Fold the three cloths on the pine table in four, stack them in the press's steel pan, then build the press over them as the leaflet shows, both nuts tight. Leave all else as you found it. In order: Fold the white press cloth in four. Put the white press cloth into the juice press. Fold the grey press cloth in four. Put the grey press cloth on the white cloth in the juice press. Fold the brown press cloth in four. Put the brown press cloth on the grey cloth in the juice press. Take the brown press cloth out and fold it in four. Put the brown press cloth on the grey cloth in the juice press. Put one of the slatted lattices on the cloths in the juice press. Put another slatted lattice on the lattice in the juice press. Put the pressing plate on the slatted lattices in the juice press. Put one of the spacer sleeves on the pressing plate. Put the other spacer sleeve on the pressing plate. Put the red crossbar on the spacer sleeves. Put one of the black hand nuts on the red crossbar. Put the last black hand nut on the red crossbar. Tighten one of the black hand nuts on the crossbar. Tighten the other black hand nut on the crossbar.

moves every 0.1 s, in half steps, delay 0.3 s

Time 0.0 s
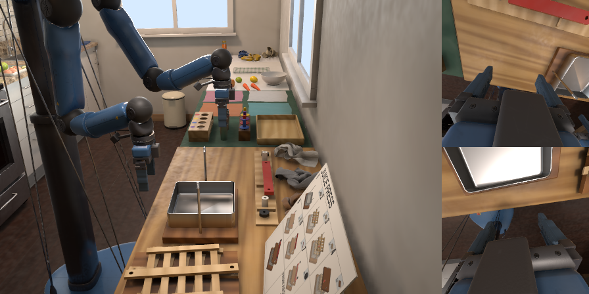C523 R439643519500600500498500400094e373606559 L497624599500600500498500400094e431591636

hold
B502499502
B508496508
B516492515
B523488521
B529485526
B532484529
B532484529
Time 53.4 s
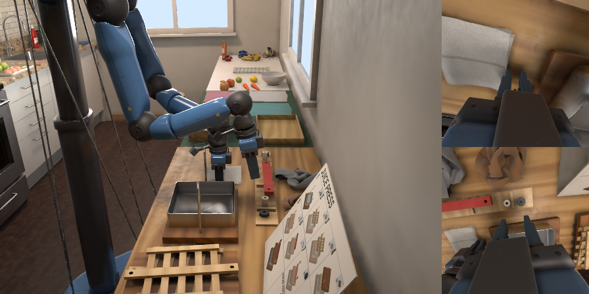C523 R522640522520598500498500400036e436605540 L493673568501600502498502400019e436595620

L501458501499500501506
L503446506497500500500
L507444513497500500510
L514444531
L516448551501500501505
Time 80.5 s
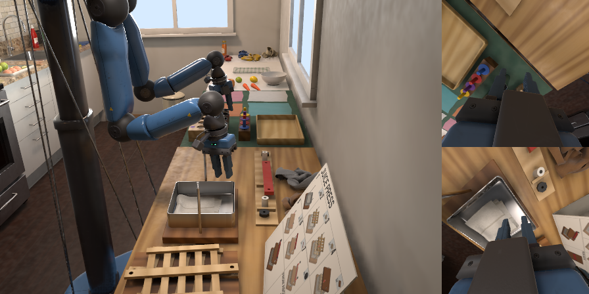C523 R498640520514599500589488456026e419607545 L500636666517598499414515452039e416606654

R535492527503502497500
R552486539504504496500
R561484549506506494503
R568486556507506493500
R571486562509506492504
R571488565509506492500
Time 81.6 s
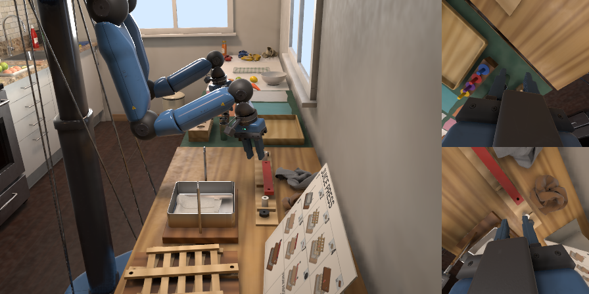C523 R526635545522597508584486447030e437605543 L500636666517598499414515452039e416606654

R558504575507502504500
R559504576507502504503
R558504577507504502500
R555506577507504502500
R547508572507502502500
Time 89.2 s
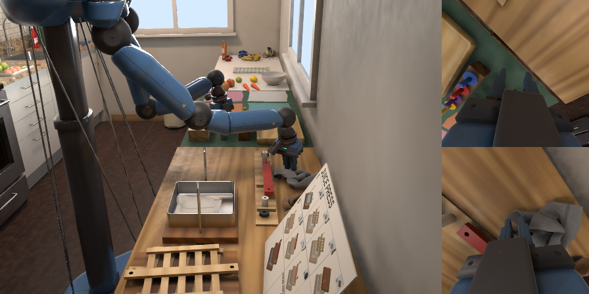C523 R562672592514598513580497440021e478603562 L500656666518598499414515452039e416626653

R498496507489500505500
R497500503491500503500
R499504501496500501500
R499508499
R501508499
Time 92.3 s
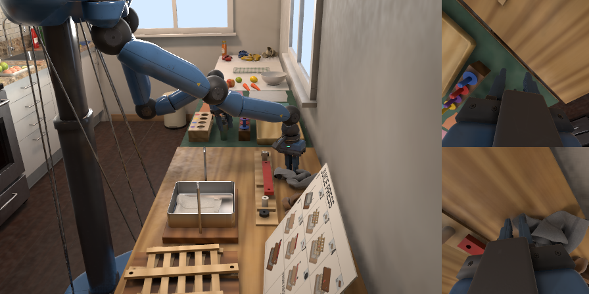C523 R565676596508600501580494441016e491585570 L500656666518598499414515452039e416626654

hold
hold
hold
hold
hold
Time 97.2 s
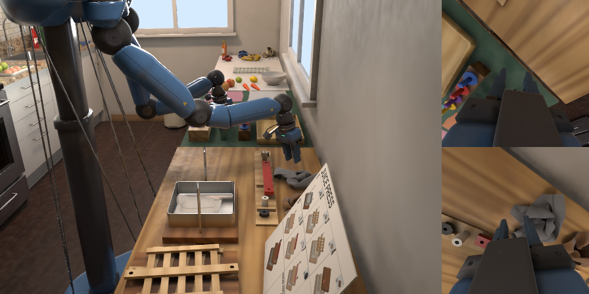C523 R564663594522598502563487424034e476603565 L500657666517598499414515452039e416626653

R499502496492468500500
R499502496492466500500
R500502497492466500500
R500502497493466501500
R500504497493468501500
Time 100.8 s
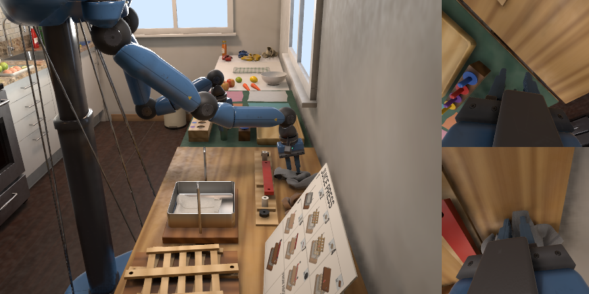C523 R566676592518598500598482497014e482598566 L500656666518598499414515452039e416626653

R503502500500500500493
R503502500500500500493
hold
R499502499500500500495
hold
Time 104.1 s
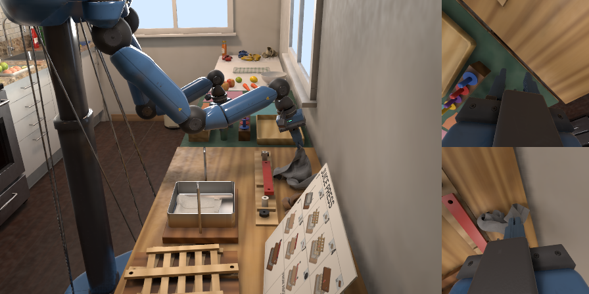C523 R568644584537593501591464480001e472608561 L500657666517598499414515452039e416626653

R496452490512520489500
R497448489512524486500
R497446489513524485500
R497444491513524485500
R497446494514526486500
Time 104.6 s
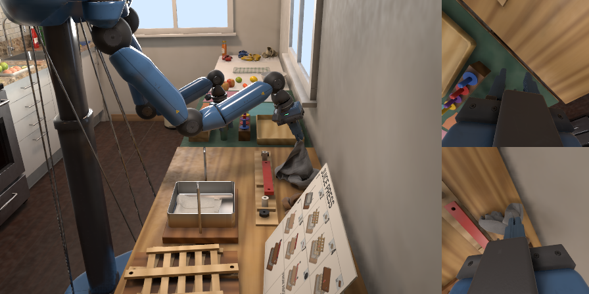C523 R568633582546589502582458462001e469610560 L500656666517598499414515452039e416626653

R497446497516524485500
R497446497516524485500
R497446500519524488500
R499448501520522489500
R497450500520522489500
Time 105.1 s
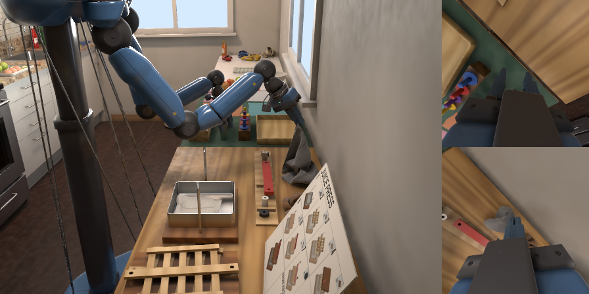C523 R567618581559581502564455438001e467612559 L500657666517598499414515452039e416626653

R497450500520522489500
R497450500520522489500
R497450500520522489500
R497456500517520489500
R500464500514518492500
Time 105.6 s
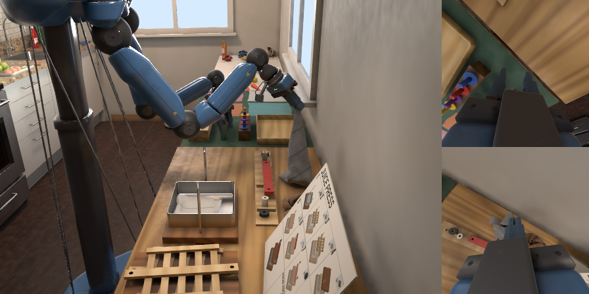C523 R566604581568573504544463418001e468611560 L500657666517598499414515452039e416626653

R500472500513514493500
R499480499509510494500
R499488499
R500496500501502499500
hold
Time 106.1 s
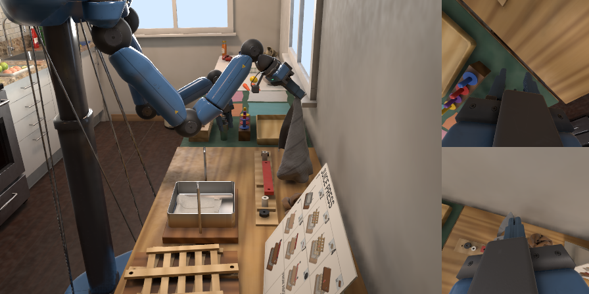C523 R566594581574567502528472408001e468610561 L500657666517598499414515452039e416626653

R499500501
hold
hold
hold
hold
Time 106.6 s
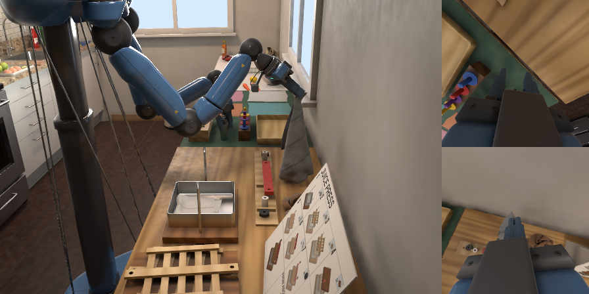C523 R566594581574567502528472408001e468610561 L500657666517598499414515452039e416626653

L500498500
R500492500e501492499 L500492500e501492501
R500478500e501478499 L500480500e500480500
R499464499e501466499 L500466500e500466500
R499454499e503458500 L500454500e503460500
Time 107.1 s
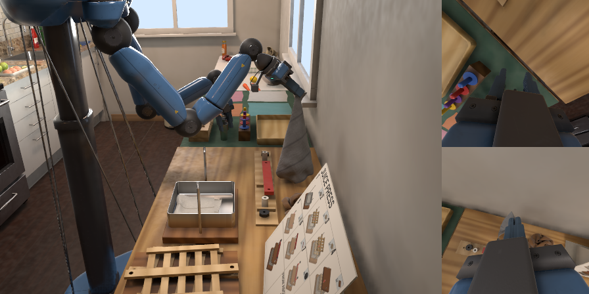C523 R566593581574567502528472408001e468610561 L501656666517598499414515452039e416625654

R499448499e507454502 L499446499e504458501
R500454500e504456501 L499452499e503460500
R500460500e500460500 L500462500e500460500
R500458500e500460500 L500460500e500460500
R500458500e500460500 L500460500e500460500
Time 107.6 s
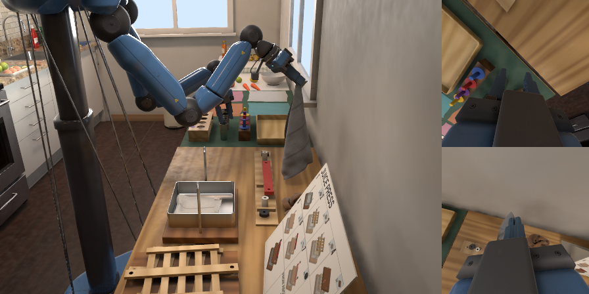C523 R566581581574567502528472408001e469599562 L500644666517598499414515452039e417615654

R499460501e500460500 L500460500e500460500
R499460501e500460500 L499460501e500460500
R500460500e500460500 L500460500e500460500
R500462500e499460499 L500462500e500460500
R499470499e494464497 L500468500e497460500
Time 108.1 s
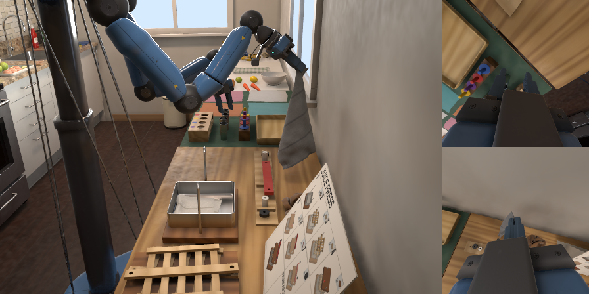C523 R566570581574567502528472408001e469587562 L501633666517598499414515452039e417603654

R499482499e493474496 L500482500e496470499
hold
hold
hold
L500498500
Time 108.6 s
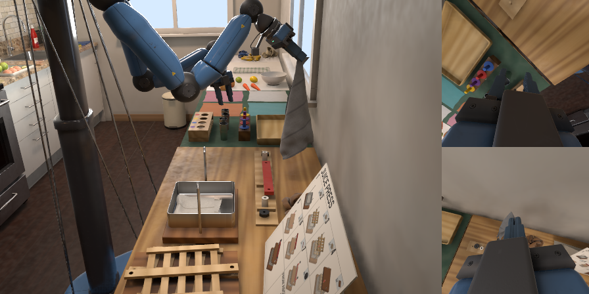C523 R566563581574567502528472408001e468580561 L501626666517598499414515452039e416595654

hold
hold
hold
hold
hold
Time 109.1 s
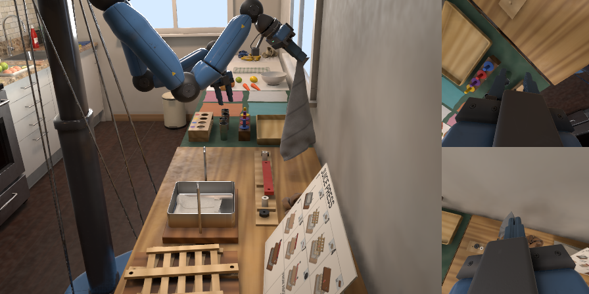C523 R566564581574567502528472408001e468580561 L501626666517598499414515452039e416595653

hold
hold
hold
hold
hold
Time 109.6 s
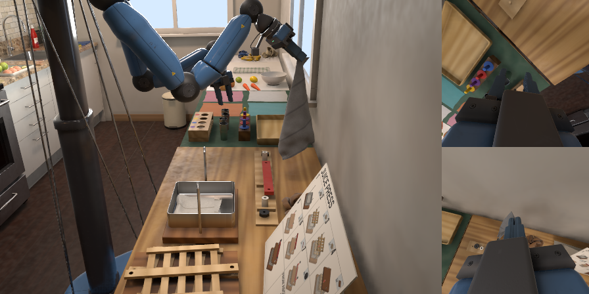C523 R566564581574567502528472408001e468580561 L501626666517598499414515452039e416595653

hold
hold
hold
hold
hold
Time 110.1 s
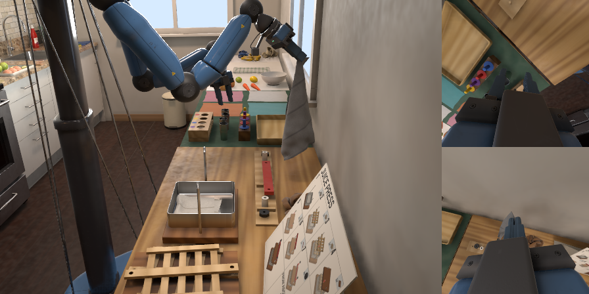C523 R566563581574567502528472408001e468580561 L501626666517598499414515452039e416595653

hold
hold
hold
hold
hold
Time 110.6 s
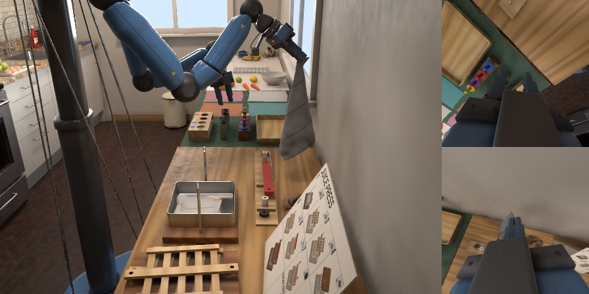C523 R566563581574567502528472408001e468580561 L501626666517598499414515452039e416595653

hold
R493498501507504502500 L500498497497502497500
R486498503513508502500 L502496493492502494500
R480500502518514502500 L503496492489502491500
R476498504523518503500 L503496489487502490497
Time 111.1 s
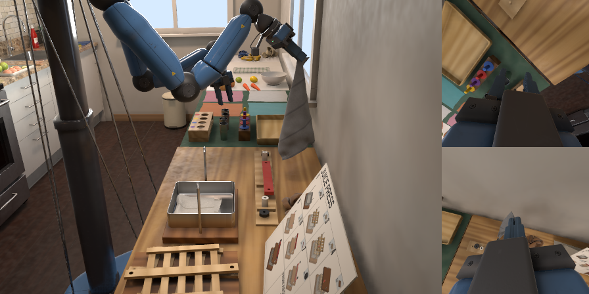C523 R566563581574567502527473408001e468580561 L501626666518598499414515452039e416595653

R474496505525518503500 L506496486486502488500
R472498505527520502500 L509494486483504486500
R472500505527522502500 L509494486483504486500
R473500507528522503500 L509496486485502487500
R473500507528520503500 L510496485483502486500
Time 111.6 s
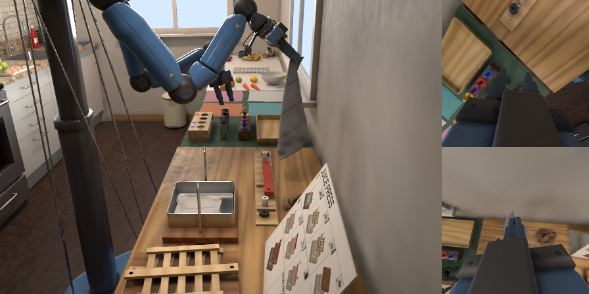C523 R560563582573568505513493401001e466581561 L502625663527595487414518452039e413596653

R473500507527520502500 L510496485483504486497
R473500507527520505500 L507496485482506487500
R473500507527520505500 L507496485479506490500
R473500507527522505500 L512496483476508493500
R473500507527522505500 L513498485475508494500
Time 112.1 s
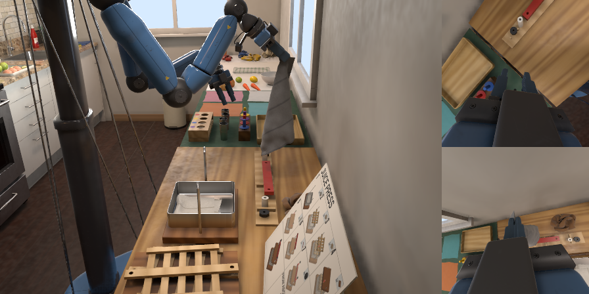C523 R551563584572569509491522403001e461584560 L505624659539587469415521452033e409596653

R474502508528520506500 L513496485475508494500
R473502509528520506500 L513494485473510492497
R473502509527520505500 L514494483473510492497
R473502509527520505500 L514496483473508495500
R473502509528520506500 L514496483473508495500
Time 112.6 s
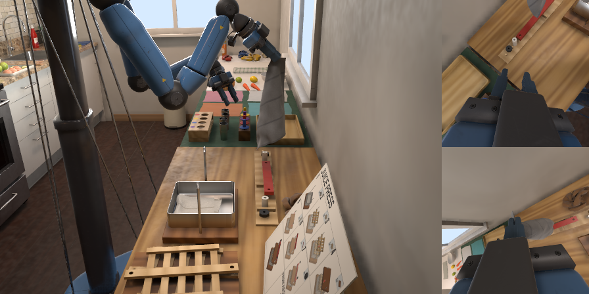C523 R545564586571569512472543414001e458586560 L508623655541575449413516454033e411596654

R474502511528522506500 L514494483473510492500
R476504509527522508500 L514494483473510492500
R476502509525520506500 L514494483475508494500
R476504509525520506500 L513496482476508495500
R474504508527522508500 L513496482476508495500
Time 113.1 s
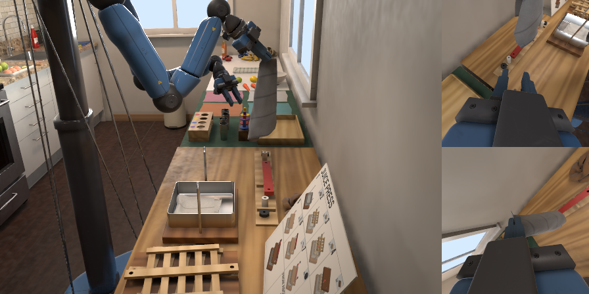C523 R537564588570569516454561436001e454588560 L512622650540556428410511458030e417595657

R474504508528522509500 L512496480475506497500
R476504509525520509500 L512496480475506497500
R477504508525520509500 L510500479476508495500
R477504508525522509500 L512500478476508495500
R476504509527522508500 L512500478477506497500
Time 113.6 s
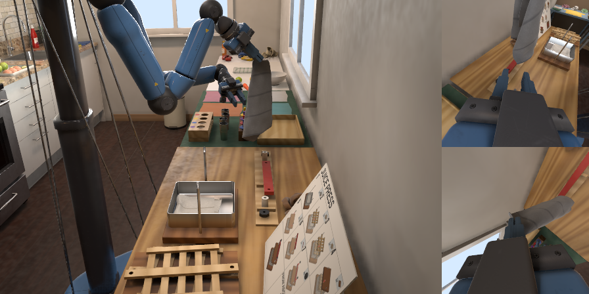C523 R530566591568570520437570466001e449590559 L516621644536533413407504464030e424593661

R477504511527520508500 L512498478477506497500
R480504508524518507500 L509500478479506495500
R483502505521516507500 L507500482482506495497
R486502505515512507500 L506500486484504498500
R490502504510508504500 L504500490490502498500
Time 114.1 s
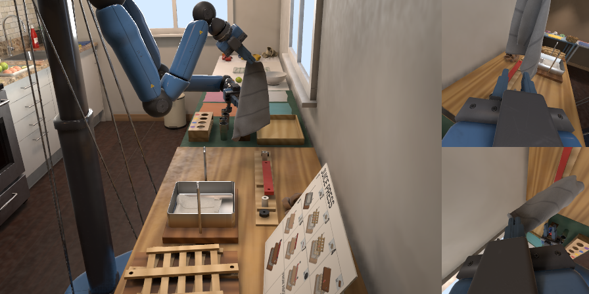C523 R524567593567570523429570495001e445591558 L520621639531513406405501469030e430591663

R496502501507506502500 L501500496496502499500
R499500501503502500500
hold
hold
hold
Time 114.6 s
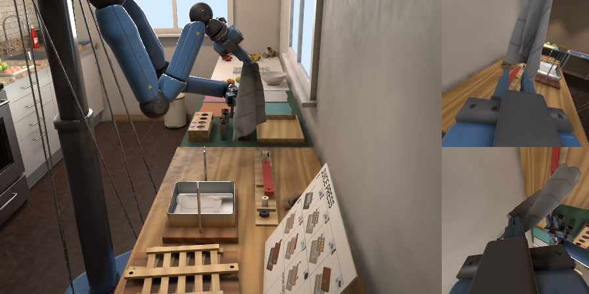C523 R521568595566570525426567509001e443592558 L521621636528503404404500472027e436589664

hold
hold
hold
hold
hold
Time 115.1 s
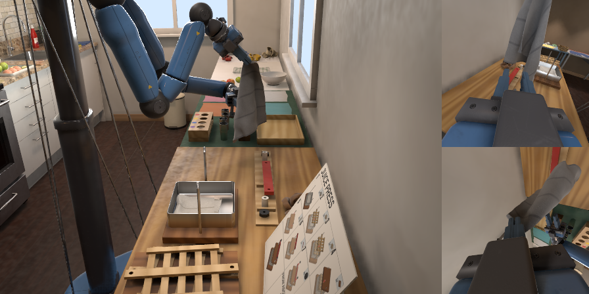C523 R521568595566570525426567508001e443592558 L521621636528503404404500472027e435589664

hold
hold
hold
hold
hold
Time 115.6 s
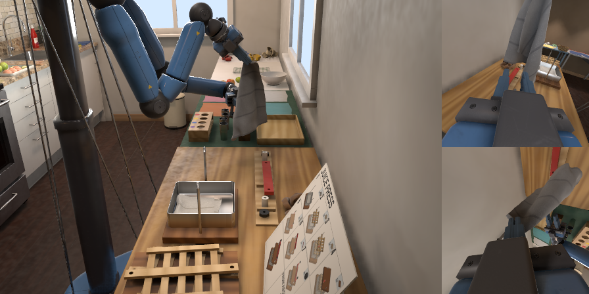C523 R521567595566570525426567508001e443592558 L521621636528503404404500472027e435589664

hold
hold
hold
hold
hold
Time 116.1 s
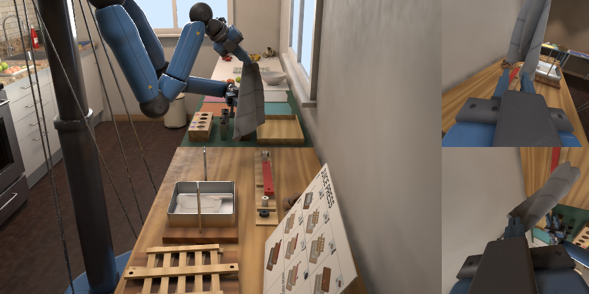C523 R521567595566570525426567508001e443592558 L521621636528503404404500472027e435589664

hold
hold
hold
hold
hold
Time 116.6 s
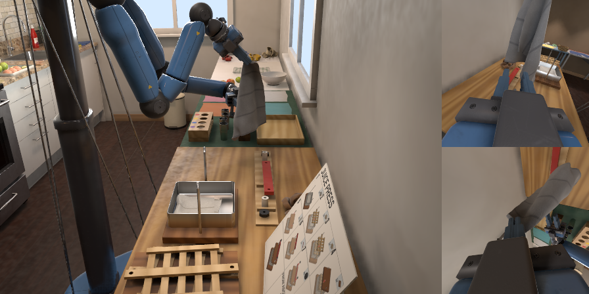C523 R521568595566570525426567508001e443592558 L521621636528503404404500472027e435589664

hold
hold
hold
hold
hold
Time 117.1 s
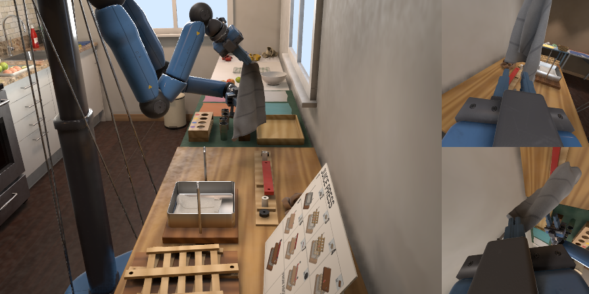C523 R521567595566570525426567508001e443592558 L521621636528503404404500472027e435589664

hold
hold
hold
hold
hold
